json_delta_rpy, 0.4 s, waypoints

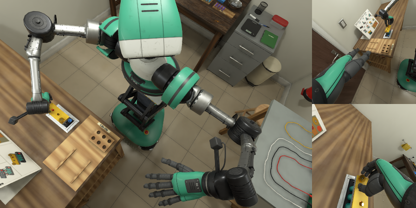R 486 -282 955, -1 0 -100, -21 -98 0, 31, tips 14 24 124, 22 70 126, 4 69 126, -12 68 122, -28 70 109. L 342 388 1222, -17 -9 -98, -79 61 8, 49, tips 69 -87 87, 34 -146 93, 6 -157 98, -23 -147 95, -49 -123 82. Base. Camera 439 268 1798, -39 -15 -91, -62 77 14

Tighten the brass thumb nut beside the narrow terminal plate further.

{"right": {"position": {"x": 0.0, "y": 0.0, "z": 0.2}, "rotation": {"roll": 0.0, "pitch": 0.0, "yaw": 8.9}, "grip": 0.30, "thumb": {"thumb_x": 0.1, "thumb_y": 1.2, "thumb_z": 1.1}, "index": {"index_x": 0.3, "index_y": 0.2, "index_z": -0.4}, "ring": {"ring_x": 0.0, "ring_y": 0.7, "ring_z": 0.0}, "little": {"little_x": 0.0, "little_y": 0.7, "little_z": 0.0}}, "left": {"position": {"x": 0.6, "y": -0.1, "z": -0.4}, "rotation": {"roll": 0.0, "pitch": -0.1, "yaw": 0.0}, "thumb": {"thumb_x": -0.2, "thumb_y": -0.7, "thumb_z": 0.1}, "middle": {"middle_x": -1.1, "middle_y": -1.0, "middle_z": -1.0}, "ring": {"ring_x": 0.3, "ring_y": -1.1, "ring_z": -2.0}, "little": {"little_x": 0.8, "little_y": -0.5, "little_z": 0.8}}, "base": {"forward": 0.1, "left": 0.0, "turn_left": 0.1}}
